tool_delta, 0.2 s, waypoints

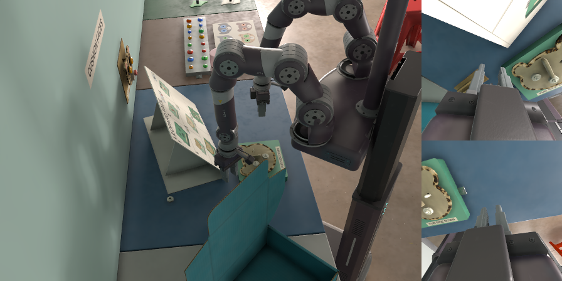R 134 1128 1306, 0 100 0, -3 0 100, 20. L -6 1155 995, 0 100 0, 73 -1 68, 33. Base. Camera 1229, -5 70 71, 100 6 0

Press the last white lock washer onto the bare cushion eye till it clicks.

R501500500 L507454503501501516500 B500500500
